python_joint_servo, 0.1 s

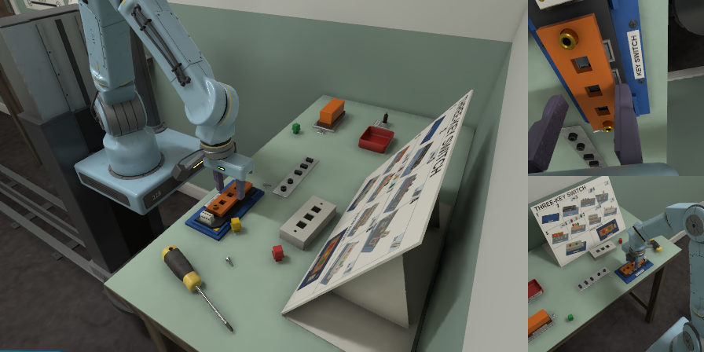R joints 24 20 17 121 -21 46 -102, 462 -70 52, 0 0 -100, -100 0 0, 46. Torso joints 437. Camera 856 -500 513, -44 67 -61, 84 54 -2
arm.servo_j([0.420, 0.351, 0.302, 2.111, -0.373, 0.810, -1.788])
arm.gripper.move(0.046)
torso.move(0.437)

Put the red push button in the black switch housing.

arm.servo_j([0.412, 0.362, 0.286, 2.038, -0.379, 0.882, -1.763])
